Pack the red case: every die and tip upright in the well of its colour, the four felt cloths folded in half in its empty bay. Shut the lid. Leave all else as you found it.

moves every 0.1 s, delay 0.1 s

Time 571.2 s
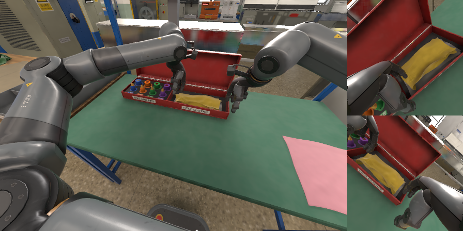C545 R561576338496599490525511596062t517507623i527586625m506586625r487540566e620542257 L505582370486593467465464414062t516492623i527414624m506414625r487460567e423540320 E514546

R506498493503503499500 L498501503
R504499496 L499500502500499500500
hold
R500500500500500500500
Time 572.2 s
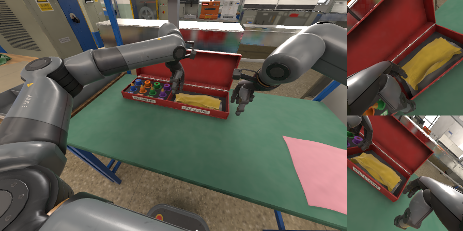C545 R563576336497600493527508596062t517507623i527586625m506586625r487540566e621541254 L505583371486593465466463414062t516492623i527414624m506414625r487460567e425541321 E514546

L500511506497500501500
L500513506496500502500
L500513506496500502500
L500513506497500501500
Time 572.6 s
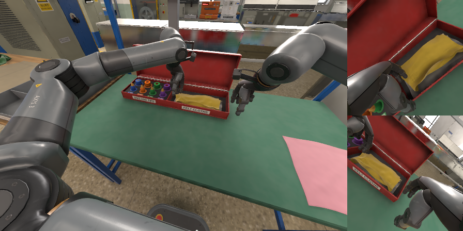C545 R563576336497600493527508596062t517507623i527586625m506586625r487540566e621541254 L505587373484590460467457416062t516492623i527414624m506414625r487460567e428543322 E514546

L501513505
L502513505e504501501
L503511505e504502501
L506506508e508502502
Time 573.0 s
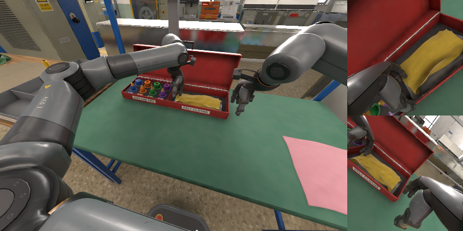C545 R563575336497600493527508596062t517507623i527586625m506586625r487540566e621541254 L506593375483589459467455417062t516492623i527414624m506414625r487460567e430544323 E514546

L508503510
L509499510
L508496509
L505491506
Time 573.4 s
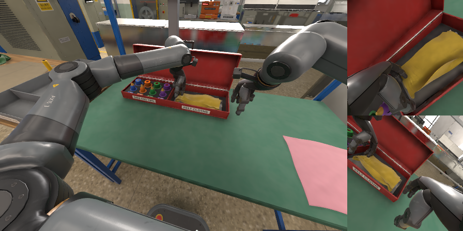C545 R563575336497600493527508596062t517507623i527586625m506586625r487540566e621541254 L509593379483589459467455417062t516492623i527414624m506414625r487460567e436544324 E514546

L502487502
L501485498
L500485496
L501486494
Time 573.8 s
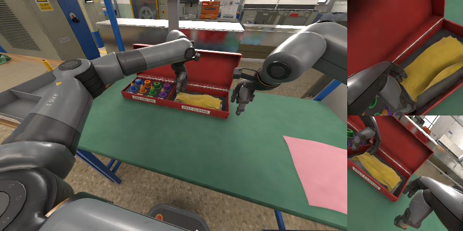C545 R563575336497600493527508596062t517507623i527586625m506586625r487540566e621541254 L510587380483590459467456416062t516492623i527414624m506414625r487460567e437542324 E514546

L501487493
L501487492
L501487492
L501487492
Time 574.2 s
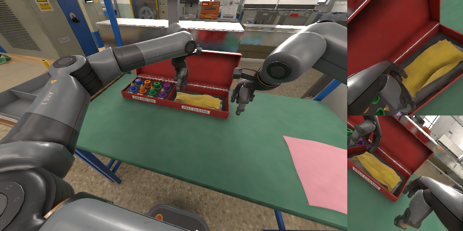C545 R563575336497600493527508596062t517507623i527586625m506586625r487540566e621541254 L510582377483590459467456416062t516492623i527414624m506414625r487460567e436540324 E514546

L501488493
L502490494
L501493495
L501495497
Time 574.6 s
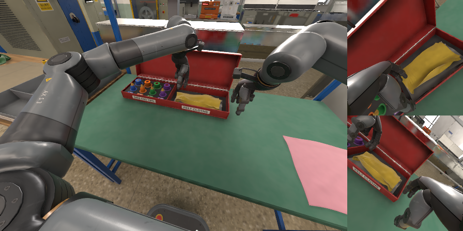C545 R563575336497600493527508596062t517507623i527586625m506586625r487540566e621541254 L511578374483590459468456416062t516492623i527414624m506414625r487460567e435538323 E514546

hold
L500499500
hold
hold
Li500497501m500484500
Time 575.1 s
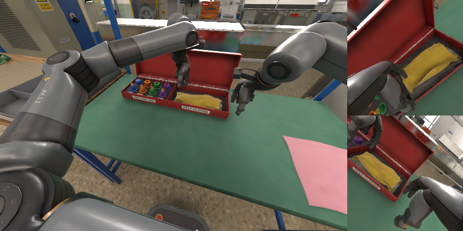C545 R563575336497600493527508596062t517507623i527586625m506586625r487540566e621541254 L511577374483590459468456416062t516492623i527414624m506414625r487460567e435538323 E514546

Li502484498m500483500
Li502484498m500483499
Li502484497m500483497
Li502484495m500483496
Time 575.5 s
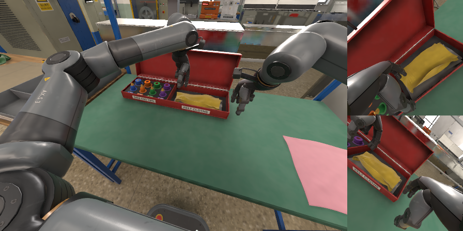C545 R563575336497600493527508596062t517507623i527586625m506586625r487540566e621541254 L511577374483590459468456416078t516492623i529399623m506396624r487460567e435538323 E514546

Li501486495m500486496
Li501489495m500490497
Li501493497m500493499
Li500495498m500495499
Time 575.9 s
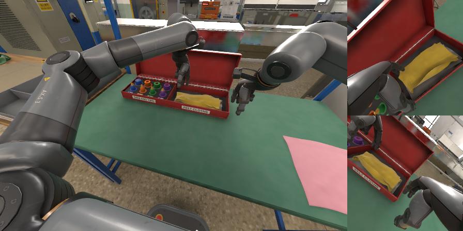C545 R563575336497600493527508596062t517507623i527586625m506586625r487540566e621541254 L511577374483590459468456416095t516492624i530383617m506378620r487460567e435538323 E514546

Lm500495499
Li500497498m500496499
Li500497498
hold
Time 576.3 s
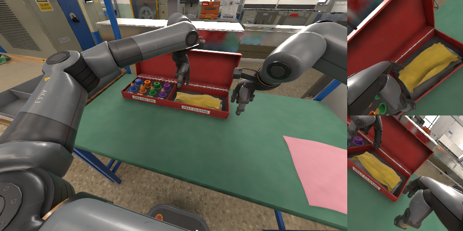C545 R563575336497600493527508596062t517507623i527586625m506586625r487540566e621541254 L511577374483590459468456416096t516492624i531379615m506372619r487460567e435538323 E514546

L500501500i500499500
L501502500501500501500i500499500
L502504500502500502500
L502504500503501503500
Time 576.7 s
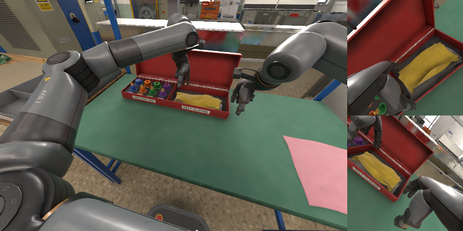C545 R563575336497600493527508596062t517507623i527586625m506586625r487540566e621541254 L511578374482590460468456416096t516492624i531376614m506371619r487460567e436538323 E514546

L503506500504501504500
L503507500504501504500
L503508500504501504500
L503507501504501505500
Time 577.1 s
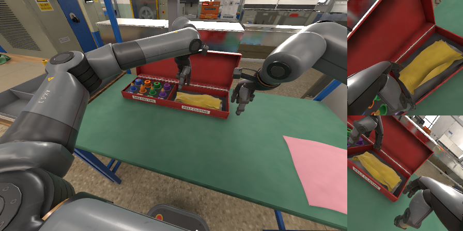C545 R563575336497600493527508596062t517507623i527586625m506586625r487540566e621541254 L512580374477591465469459414096t516492624i531376614m506371619r487460567e437538324 E514546

L503507501504501505500
L503507500504501504500
L502509500504501503500
L502511500503501503500e502500500
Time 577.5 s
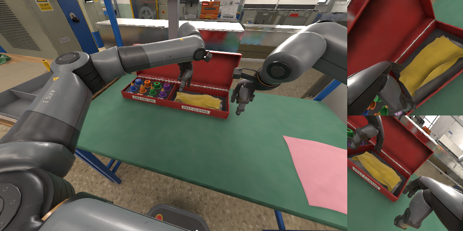C545 R563575336497600493527508596062t517507623i527586625m506586625r487540566e621541254 L513583375471591471470462412096t516492624i531376614m506371619r487460567e439539324 E514546

L501513500e501500500
L501513500
L500511501
L499508501
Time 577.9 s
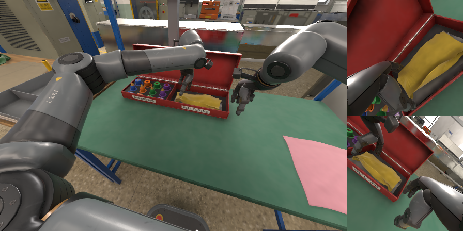C545 R563575336497600493527508596062t517507623i527586625m506586625r487540566e621541254 L514589375469591473470463412096t516492624i531376614m506371619r487460567e439540324 E514546

L499505500
L500503499
hold
L500500500
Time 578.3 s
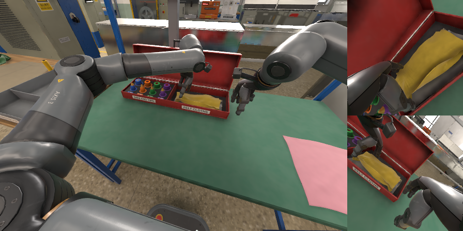C545 R563575336497600493527508596062t517507623i527586625m506586625r487540566e621541254 L513591375469591473470463412096t516492624i531376614m506371619r487460567e439540325 E514546

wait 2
L500501500
L500502500
L500504500
L500505500
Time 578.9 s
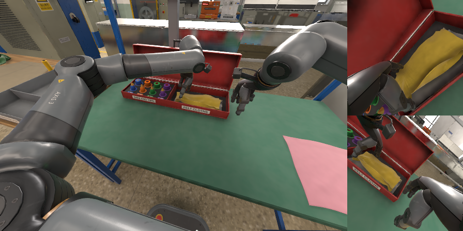C545 R563575336497600493527508596062t517507623i527586625m506586625r487540566e621541254 L513592375469591473470463412096t516492624i531376614m506371619r487460567e439541325 E514546

L500505500
L500504500
L500504500
L500504499
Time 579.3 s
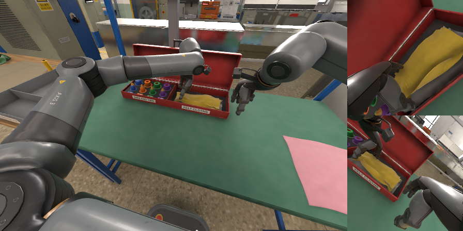C545 R563575336497600493527508596062t517507623i527586625m506586625r487540566e621541254 L514594375469591473470463412096t516492624i531376614m506371619r487460567e439542325 E514546

L500504499
L500503500
L500503500
L500503500
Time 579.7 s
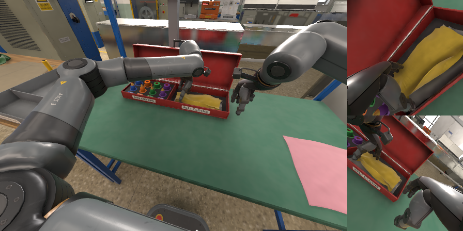C545 R563575336497600493527508596062t517507623i527586625m506586625r487540566e621541254 L514595375469591473470463412096t516492624i531376614m506371619r487460567e439542325 E514546

L500503500
hold
L500500500
hold
hold
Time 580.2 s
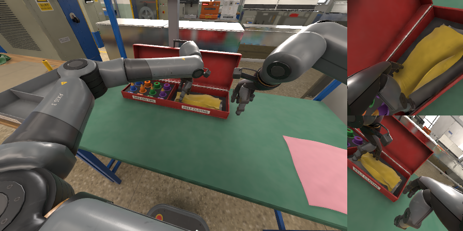C545 R563575336497600493527508596062t517507623i527586625m506586625r487540566e621541254 L514596375469591473470464412096t516492624i531376614m506372619r487460567e439543325 E514546

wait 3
L500497500
L499495499
L499494498
L499496496
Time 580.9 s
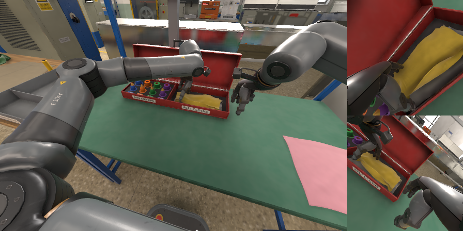C545 R563575336497600493527508596062t517507623i527586625m506586625r487540566e621541254 L513594374469591473470464412096t516492624i531376614m506371619r487460567e439542325 E514546

L499499496
L499502497
L499504499
L499505499
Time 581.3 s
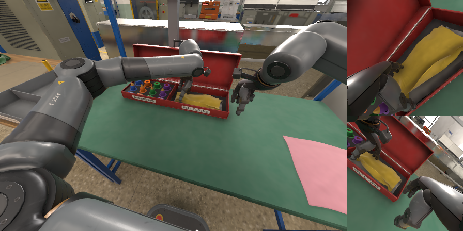C545 R563575336497600493527508596062t517507623i527586625m506586625r487540566e621541254 L513595373469591473470463412096t516492624i531376614m506371619r487460567e438542325 E514546

L500504500
L500502500
L500502501
L500501502
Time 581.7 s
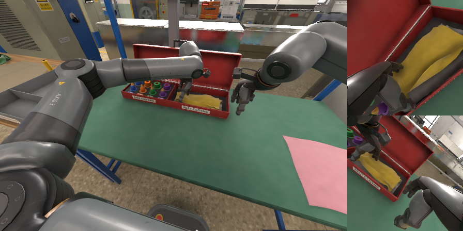C545 R563575336497600493527507596062t517507623i527586625m506586625r487540566e621541254 L513595374469591473470464412096t516492624i531376614m506372619r487460567e438543325 E514546

L501501504
L502501506
L502501507
L502501508
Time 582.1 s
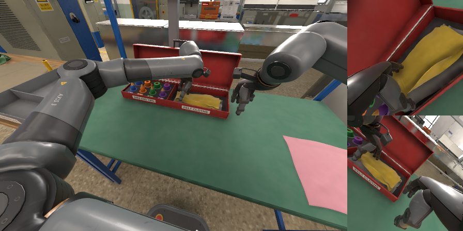C545 R563575336497600493527508596062t517507623i527586625m506586625r487540566e621541254 L514595376469591473470464412096t516492624i531376614m506372619r487460567e439543325 E514546

L502501508
L502501508
L502501507
L502501506
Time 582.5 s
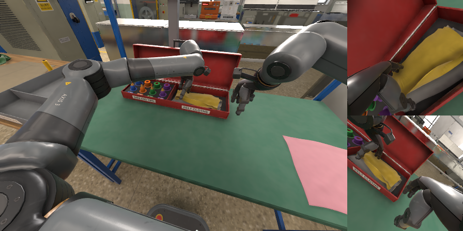C545 R563575336497600493527508596062t517507623i527586625m506586625r487540566e621541254 L515595379469591473470464412096t516492624i531376614m506372619r487460567e442543325 E514546

L501501504
L501501503
hold
hold
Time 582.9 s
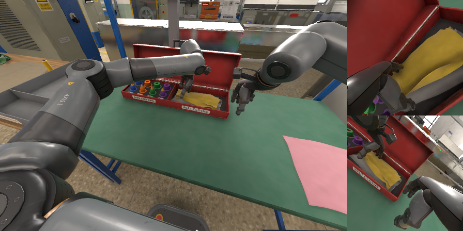C545 R563575336497600493527508596062t517507623i527586625m506586625r487540566e621541254 L515595380469591473470464412096t516492624i531376614m506372619r487460567e443544326 E514546

hold
L500499500
L500496500
L500492499
L499488498
L499484498
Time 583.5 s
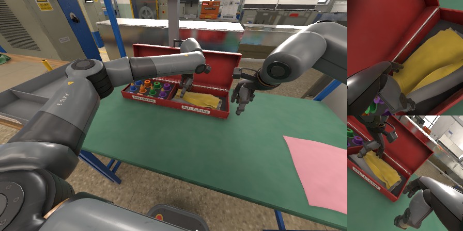C545 R563575336497600493527508596062t517507623i527586625m506586625r487540566e621541254 L515593380469591473470464412096t516492624i531376614m506372619r487460567e443542325 E514546

L499483498
L500488499
hold
hold
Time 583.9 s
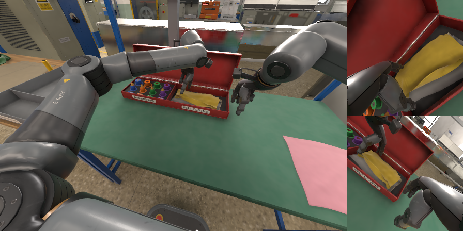C545 R563575336497600493527508596062t517507623i527586625m506586625r487540566e621541254 L515588380469591473470464412096t516492624i531376614m506372619r487460567e443541325 E514546

hold
R499500499500501500500t500506500i500495500m500494500 L500498499501500499500t500489500i498523510m500527505
R499500499501502500500t500511500i499489500m500489500 L500496498502501499500i497528510m500533505
R498499499501503499500i500496500m500496500r500500499 L500494497503502498500i497525508m500528504
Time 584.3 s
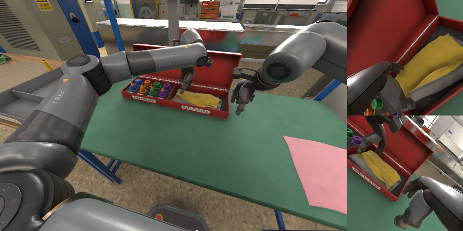C545 R563575336497600494529507596052t517512624i527581625m506581625r487540566e621541254 L515587379469592474470465411074t516485624i529394623m506393624r487460567e442540325 E514546

R497499498501505499500t500501500i500499500m500499500r500500501 L501491496503503496500i498517502m500513501
R496499497502506499500t500502500i500497500m500497500 L502488496504503495500i499514500m500510500e487495497
R495499497503507499500t501509499i499493499m500493499r500500499 L503487495506504494500i499511500m500512500e486494497
R495499497503508499500t502525495i499486498m500487497r500500497 L504488494506506494500i499511500m500512500
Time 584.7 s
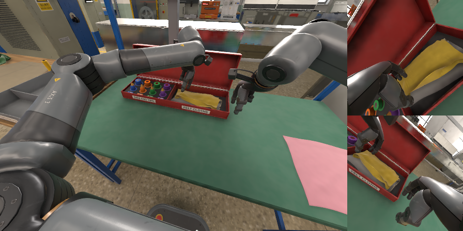C545 R561575335498600497538503592037t517521623i526574624m506574624r487541566e620540256 L516582377476596483462475411050t516481624i527416625m506413624r487460567e437539324 E514546

R494499497502509499500t499500500i500499500m500499500r500499500 L504491495505507494500i499507500m500512500
R494499498502509499500t499493501m500503501r500500501 L503494497504508494500m500507500
R493500498503509499500 L502496498503508494500i500505500m500505500
R493500498503509499500 L502496497503509494500i500502500m500501500
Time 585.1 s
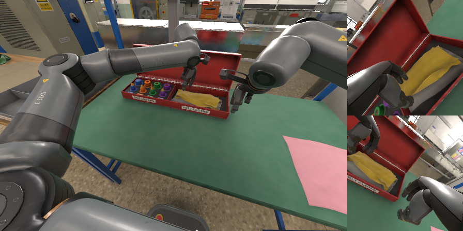C545 R559575334499600501549500587038t517520623i526574625m506574625r487540566e619539259 L518580376482598490451482415043t516481624i526422625m506422625r487460567e431539323 E514546

R493499498502509498500 L503497497503509494500t501490498i500506499m500505499r500500498
R493499499502509498500 L503497497503509494500t500499500i500501500m500501500r500499500
R494500500502509498500 L502497498503509495500t501492499i500505500m500505499r500500498
R494500500502509498500 L502497498504509495500t500505501i500499501m500500501r500500501
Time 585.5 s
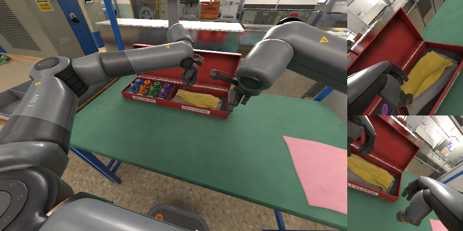C545 R556575334501600504560496580040t517519624i526575625m506575625r487540567e616539264 L519579375489599497439491422035t517477623i526426624m506425624r487459566e426541321 E514546

R493500500502509498500e489493513 L503497498504508494500i500499500
R492500500502509498500e488487512 L503498497503508494500
R492500501502509498500e487484511 L503498497503509494500t500503500
R492500501502509498500e486484511 L503498497503509494500
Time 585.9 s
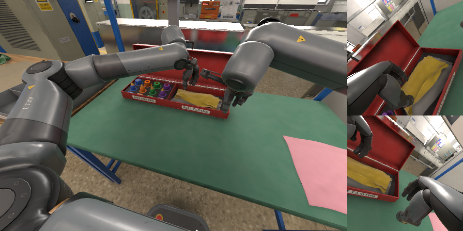C545 R553574334505600507571491569040t517519624i526575625m506575625r487540567e611534270 L521577374499600503427501431039t517481624i526425624m506425625r487460567e422543320 E514546

R492500501502509498500e486485511 L503498498503509495500
R492500501501509498500e485488512 L504497498503509495500
R493500502501509498500e486490511 L503497498503508495500
R494500502502507498500e488492509 L502498498503507495500
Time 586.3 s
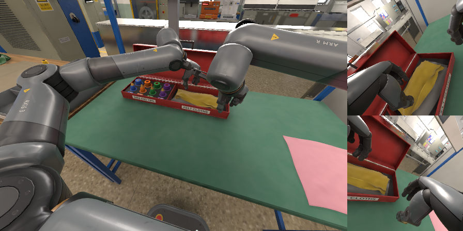C545 R550574335509599508579488560040t517519624i526575625m506575625r487540567e604528274 L523576374506600507420509440040t517481623i526425624m506425625r487460567e418544319 E514546

R494500501502506499500e490492507 L502499498502506496500
R496500500501504499500e491493505 L502499498501504497500
R498500500500503499500e494493502 L501499499501503498500
R499500501500502500500e496493500
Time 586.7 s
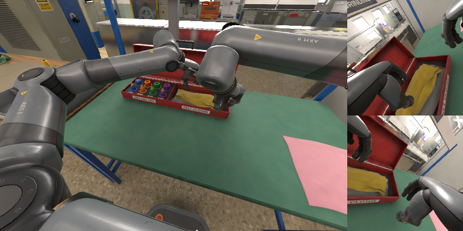C545 R548574335511599509583486554040t517519624i526575625m506575625r487540567e601525277 L523576373511599509417514446040t517481623i526425624m506425625r487460567e416545318 E514546

Re497493499
L500500500
R500500499
hold
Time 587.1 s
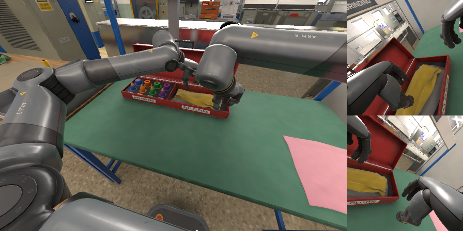C545 R548574335511599509583486554040t517519624i526575625m506575625r487540567e600523276 L523576373511599509417514446040t517481623i526425624m506425625r487460567e416545318 E514546

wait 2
B500500495
B500500485
B500500473
L502500499500501500500 B500500462
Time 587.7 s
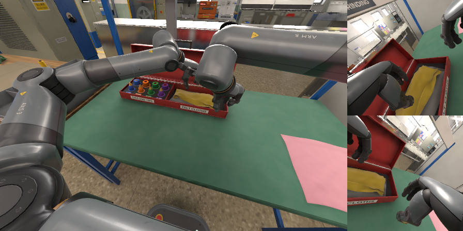C545 R548574335511599509583486554040t517519624i526575625m506575625r487540567e600523276 L524576373512599509417514446040t517481623i526425624m506425625r487460567e417545318 E514546

R502500499 L503500499 B500500453
B500500445
B500500438
B500500431
